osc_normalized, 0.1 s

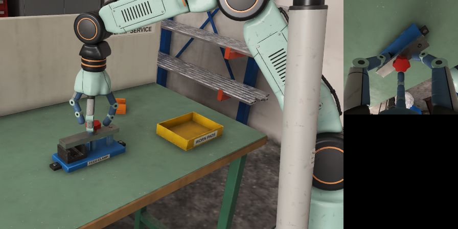R 451 280 96, -1 0 -100, -92 -39 1, 55, tips 0 -35 146, 32 18 146, -30 18 146. Base. Camera -306 719 536, 66 -63 -42, -65 -75 11

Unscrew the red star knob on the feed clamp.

[0.000, 0.000, 0.000, -0.007, -0.002, -0.261, 0.23, 0.000, 0.000, 0.000, -0.004, -0.007, -0.001, 0.000, 0.000, 0.000, 0.000, 0.000, 0.000]
